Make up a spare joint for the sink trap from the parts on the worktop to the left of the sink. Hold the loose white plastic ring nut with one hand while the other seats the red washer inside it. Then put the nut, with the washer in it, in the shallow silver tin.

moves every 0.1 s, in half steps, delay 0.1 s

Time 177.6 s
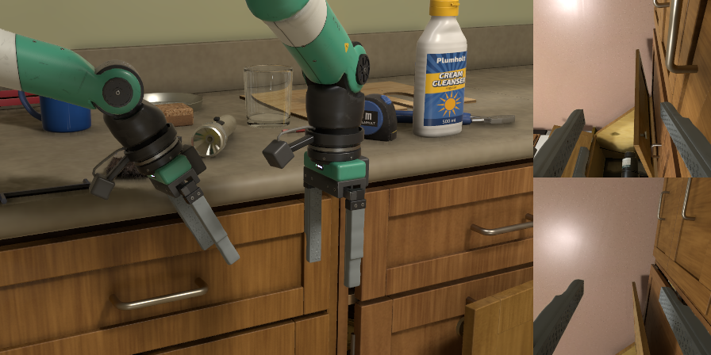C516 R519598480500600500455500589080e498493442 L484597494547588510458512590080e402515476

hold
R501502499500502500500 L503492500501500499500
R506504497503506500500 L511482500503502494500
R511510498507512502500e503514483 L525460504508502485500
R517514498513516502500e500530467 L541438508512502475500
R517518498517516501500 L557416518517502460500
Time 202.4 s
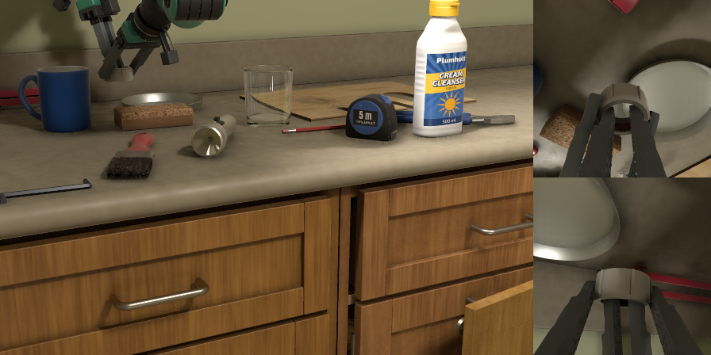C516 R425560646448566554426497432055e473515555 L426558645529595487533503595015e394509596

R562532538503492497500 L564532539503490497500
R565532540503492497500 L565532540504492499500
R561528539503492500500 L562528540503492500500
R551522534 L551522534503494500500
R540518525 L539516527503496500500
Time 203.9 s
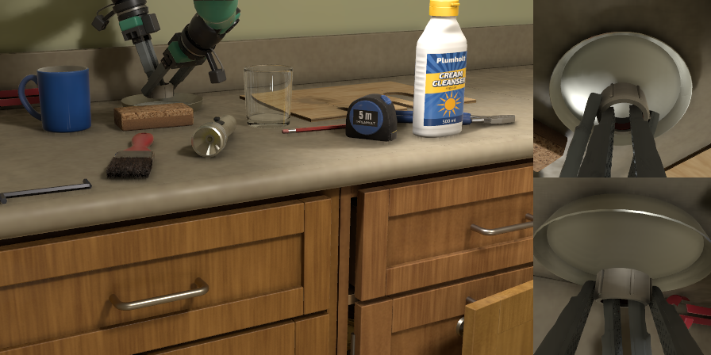C516 R442570658445565552432500427055e479508569 L444568657530595493525499597015e403500606

R501522499 L500524500
R501520499 L500522500
R500518500 L500520500
R500512500 L500514500
R499508501 L500508500
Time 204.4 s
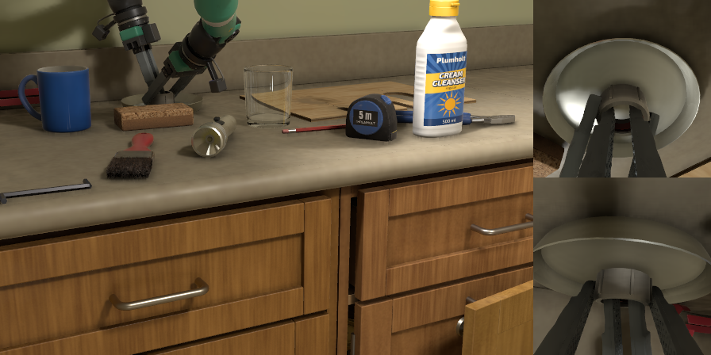C516 R443574658445565552432500427055e479507571 L444573657531595493525500597015e403499607

hold
R500502500499500501500
hold
hold
hold
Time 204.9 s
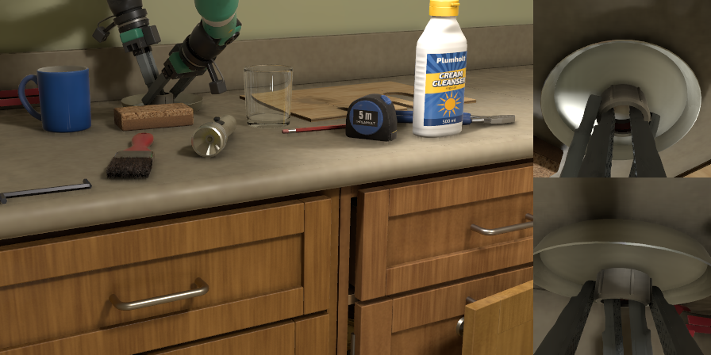C516 R442575658444565551432500427055e479506573 L444574657530595493525499597015e403499608

hold
hold
hold
L500500497
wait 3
L501502499499500501493
L501502499499500501493
L501500499499500501493
L500498500500500500495
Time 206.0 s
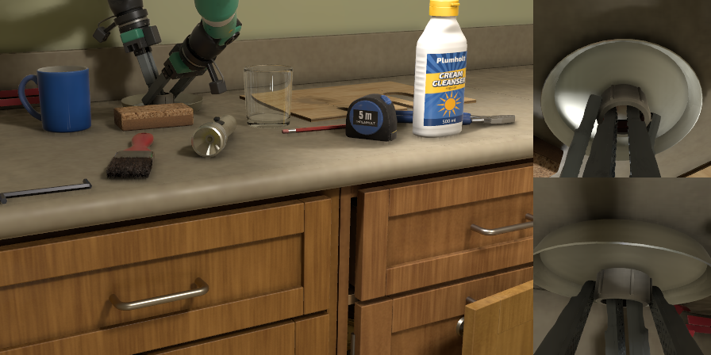C516 R443575658444565551432500427055e479506572 L444574656530595493524500597006e404499608

L500498500500500500494
hold
hold
hold
hold
hold
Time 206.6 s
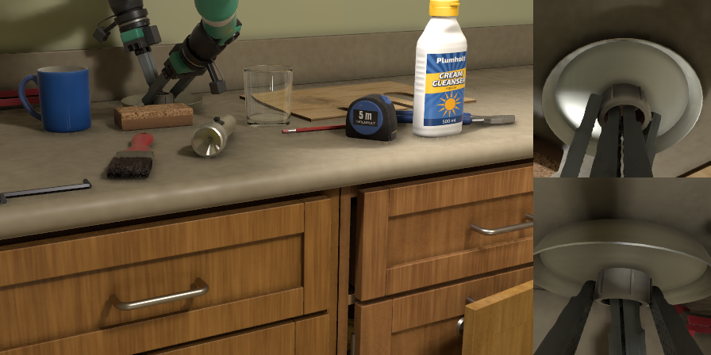C516 R443575658444565551432500427055e479506573 L444574656530595493524500597000e404499608

L499494501
L497482503
R499502499500500500516 L494462503
L491438503
L487420501
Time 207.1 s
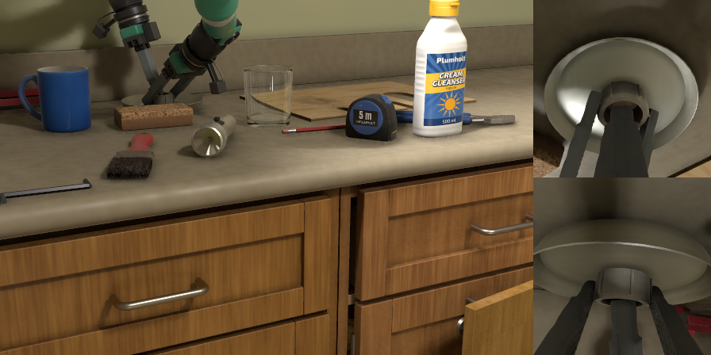C516 R443575658444565551432500427055e479506573 L444571657530595493524500597000e403499607

R500500500 L486412502
R501494501 L486420502
R501486501 L489438502
R504468507501500499500 L492460500
R512448516504502499500 L497480500
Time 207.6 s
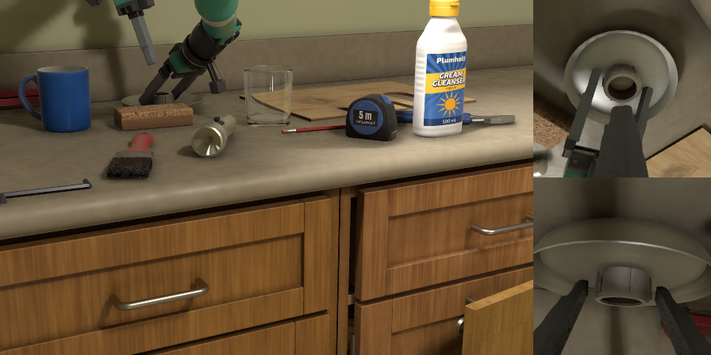C516 R443574658444565551432500427071e479507572 L441555657530595493524499597000e402500606

R530430535510506499500 L499492499
R549418555514508498500
R561418566517510498500
R564424566517510498500
R553442551514510498500 L500500500500500500530
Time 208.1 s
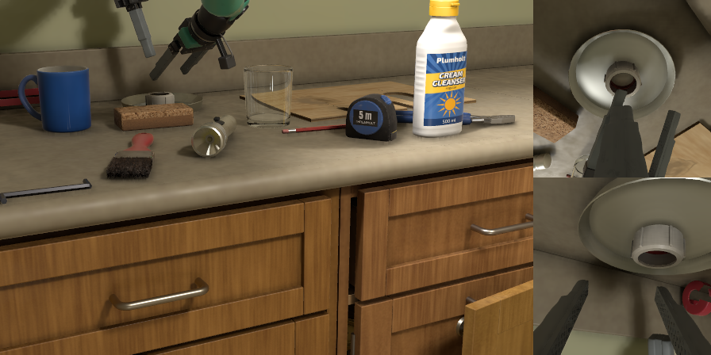C516 R451558668447561559429507430071e482506573 L441552657530595493524500597000e401500607

R534464534510506499500
R516482518
R507494507
hold
hold
